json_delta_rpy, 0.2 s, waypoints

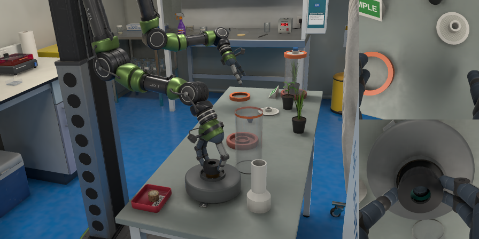R 529 -383 96, 0 -1 -100, -83 55 0, 49, tips 0 -33 144, 12 33 146, -12 34 146. L 508 395 145, 47 3 -88, 10 -99 2, 126, tips 0 75 145, 12 -74 147, -12 -74 147. Camera 777 -1414 695, -29 88 -38, 95 29 -7

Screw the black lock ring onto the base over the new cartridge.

{"right": {"position": {"x": -0.1, "y": 0.4, "z": -6.6}, "rotation": {"roll": 0.0, "pitch": -0.1, "yaw": 0.0}, "grip": 0.27, "thumb": {"thumb_x": 0.0, "thumb_y": 22.5, "thumb_z": -6.8}, "index": {"index_x": 0.0, "index_y": -20.0, "index_z": -5.0}, "middle": {"middle_x": 0.0, "middle_y": -19.9, "middle_z": -4.2}}, "left": {"position": {"x": -0.1, "y": 0.0, "z": 0.1}, "rotation": {"roll": 0.0, "pitch": -0.1, "yaw": 0.0}}}
